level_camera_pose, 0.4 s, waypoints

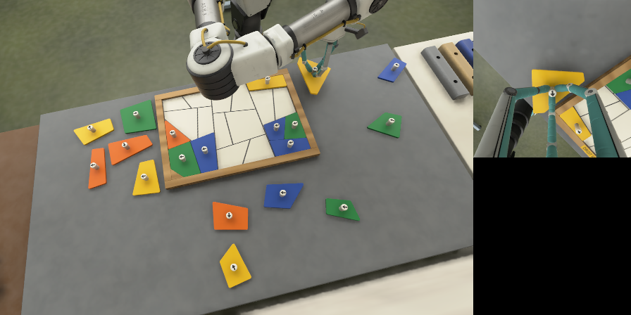R 229 643 568, 0 100 -1, -82 0 -57, 10, tips 0 -11 199, 10 6 199, -10 5 199. Base. Camera 700, -3 92 38, 100 4 0
R557661392500600499418500443010t500500500i500500500m500500500 B500500500

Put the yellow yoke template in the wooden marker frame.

R524657378500600500430500429000t500504499i494495497m505497498
